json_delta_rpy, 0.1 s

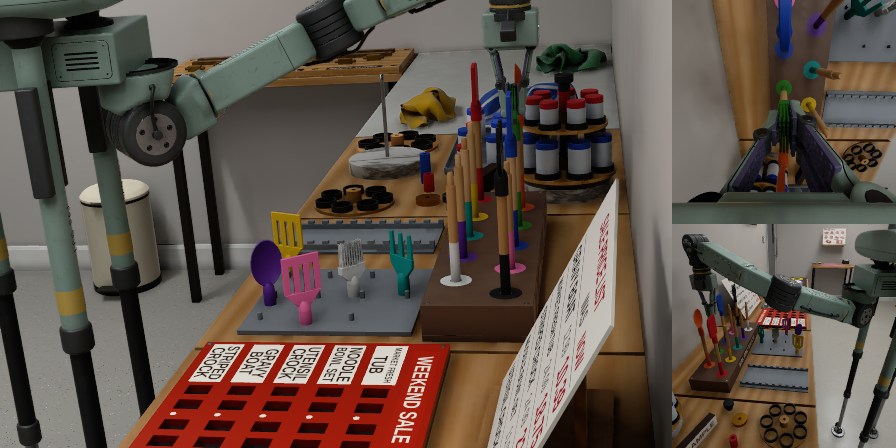R 828 -3 260, 0 0 -100, -99 10 0, 11. Base. Camera 757 -1766 655, -12 94 -31, 99 10 -8

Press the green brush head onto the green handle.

{"arm": {"grip": 0.24}}
